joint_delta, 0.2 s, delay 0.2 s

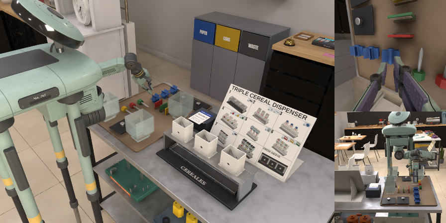R joints -83 86 72 124 102 84 50, 705 144 110, 50 -1 -87, -87 1 -50, 14. Torso joints 610. Base. Camera -250 -960 892, 59 59 -54, 71 -71 0

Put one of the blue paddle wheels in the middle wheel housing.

R518477552480553470497500 B500500500
